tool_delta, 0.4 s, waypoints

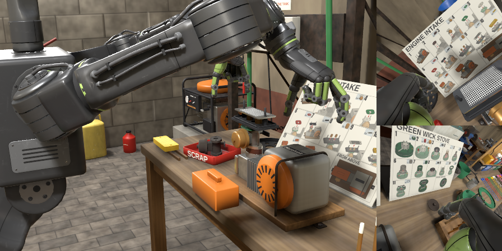R 256 212 864, 0 100 0, 85 0 -53, 96, tips 15 -9 124, 23 102 125, 6 103 125, -10 41 66, -21 39 60. L 114 215 1182, 3 100 0, -93 2 -36, 62, tips 15 5 124, 15 -99 125, 6 -44 74, -10 -40 66, -21 -39 59. Base. Camera 474, -1 26 97, 100 4 0

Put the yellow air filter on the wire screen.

R500499499500500500500t500500500i500501500m500500500r500500499l501500499 L351540560499499498501t500500500i500500500m500500500r500500500l501500500 B500500500
